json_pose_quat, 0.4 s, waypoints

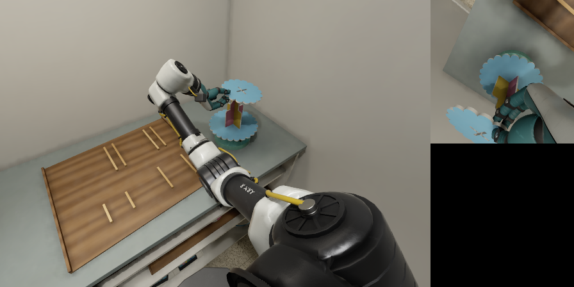R 474 -541 282, -17 -98 -8, 7 7 -100, 0, tips 15 39 124, 24 55 125, 6 54 125, -10 42 56, -22 42 51. Base. Head -45 45. Camera 52 -62 678, 50 -50 -71, -71 -71 0
{"arm": {"position": [0.474, -0.541, 0.282], "rotation": [0.038, -0.082, -0.729, 0.679], "gripper": 0.000, "thumb": [0.015, 0.039, 0.124], "index": [0.024, 0.055, 0.125], "middle": [0.006, 0.054, 0.125], "ring": [-0.010, 0.042, 0.056], "little": [-0.022, 0.042, 0.051]}, "base": [0.000, 0.000, 0.000], "head": [-0.784, 0.785]}

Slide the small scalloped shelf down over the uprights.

{"arm": {"position": [0.473, -0.541, 0.282], "thumb": [0.017, 0.055, 0.118], "index": [0.022, 0.047, 0.122], "middle": [0.005, 0.046, 0.121], "ring": [-0.011, 0.043, 0.056], "little": [-0.021, 0.041, 0.051]}, "base": [0.002, 0.000, -0.014], "head": [-0.782, 0.786]}
